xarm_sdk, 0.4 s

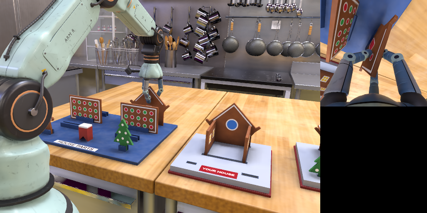R 576 -24 116, -1 1 -100, 100 1 -1, 7, tips 0 -13 147, 9 7 145, -8 7 146. Base. Camera -362 -467 385, 88 37 -28, 40 -92 3
arm.set_servo_cartesian([575.8, -24.3, 115.9, -179.6, -0.3, 90.4])
arm.set_gripper_position(42)
arm.move_thumb(0.0, -12.5, 146.8)
arm.move_index(8.7, 7.1, 145.2)
arm.move_middle(-8.2, 7.1, 145.7)
base.move(0.0, 0.0, 0.0)

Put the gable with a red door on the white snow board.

arm.set_servo_cartesian([574.8, -24.9, 136.1, -180.0, 0.0, 90.3])
arm.set_gripper_position(0)
arm.move_thumb(0.0, -3.1, 142.0)
arm.move_index(3.3, -0.5, 141.0)
arm.move_middle(-2.8, -1.0, 141.1)
base.move(-0.2, 0.1, 0.0)
